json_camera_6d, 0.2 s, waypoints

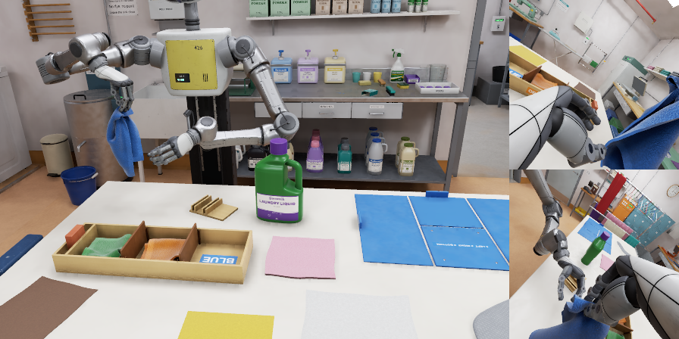R -455 -220 1470, 4 92 40, 96 8 -27, 0, tips 17 39 135, 25 55 135, 7 56 137, -11 52 132. L -370 -57 1533, -93 36 4, -11 -39 91, 32, tips 15 -26 134, 25 -75 135, 7 -74 135, -11 -75 131. Base. Camera 746, -4 -92 -40
{"right": {"position": [-0.455, -0.220, 1.470], "rotation": [0.279, -0.391, 0.877, 0.960, 0.080, -0.270], "gripper": 0.000, "thumb": [0.017, 0.039, 0.135], "index": [0.025, 0.055, 0.135], "middle": [0.007, 0.056, 0.137], "ring": [-0.011, 0.052, 0.132]}, "left": {"position": [-0.370, -0.057, 1.533], "rotation": [-0.345, -0.848, -0.402, -0.107, -0.390, 0.914], "gripper": 0.032, "thumb": [0.015, -0.026, 0.134], "index": [0.025, -0.075, 0.135], "middle": [0.007, -0.074, 0.135], "ring": [-0.011, -0.075, 0.131]}, "base": [0.000, 0.000, 0.000]}

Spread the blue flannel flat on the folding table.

{"right": {"position": [-0.455, -0.220, 1.470], "rotation": [0.278, -0.391, 0.877, 0.960, 0.080, -0.269], "gripper": 0.000, "thumb": [0.020, 0.064, 0.125], "index": [0.022, 0.044, 0.131], "middle": [0.006, 0.046, 0.132], "ring": [-0.011, 0.052, 0.132]}, "left": {"position": [-0.377, -0.059, 1.539], "rotation": [-0.362, -0.824, -0.437, -0.210, -0.384, 0.899], "gripper": 0.032, "thumb": [0.015, -0.026, 0.134], "index": [0.025, -0.075, 0.135], "middle": [0.007, -0.074, 0.135], "ring": [-0.011, -0.075, 0.131]}, "base": [0.000, 0.000, 0.000]}
